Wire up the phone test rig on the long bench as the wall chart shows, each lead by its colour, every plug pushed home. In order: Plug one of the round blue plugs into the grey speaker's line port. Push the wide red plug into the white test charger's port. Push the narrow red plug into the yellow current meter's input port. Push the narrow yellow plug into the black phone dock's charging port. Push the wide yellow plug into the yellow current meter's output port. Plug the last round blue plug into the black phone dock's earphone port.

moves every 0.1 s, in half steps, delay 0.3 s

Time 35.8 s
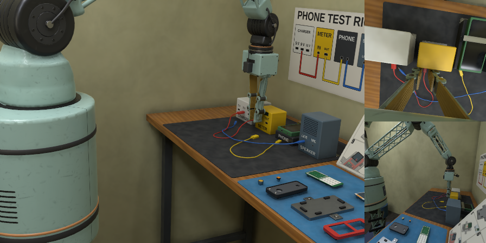C518 R571618649500600500542500409022e518442597

R516486455499492502500
R526494437499486502500
R538502420499482502500
R542504406497478501500
R544504405498476499500
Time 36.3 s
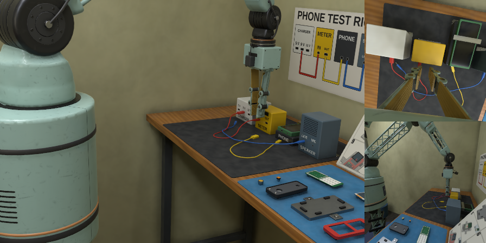C518 R573611641500600501546500411026e517435591

R540502412498478499500
R531504434498486499500
R522508457498494499500
R510510476
R504506489
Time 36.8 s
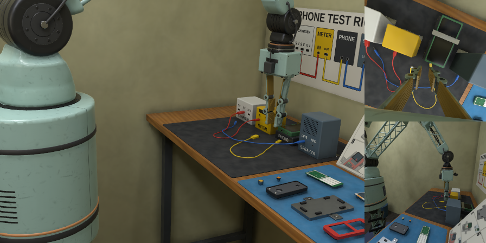C518 R583612619500600501562501421026e526432577

hold
hold
hold
hold
hold
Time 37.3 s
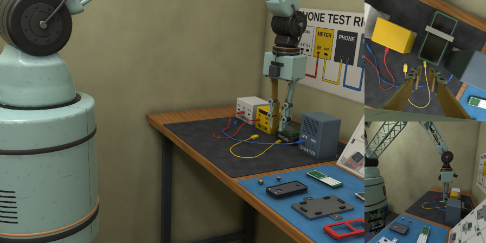C518 R586613612500600500564500423026e529433574

R499500502
hold
hold
R500500500500498500500
hold
R500504500
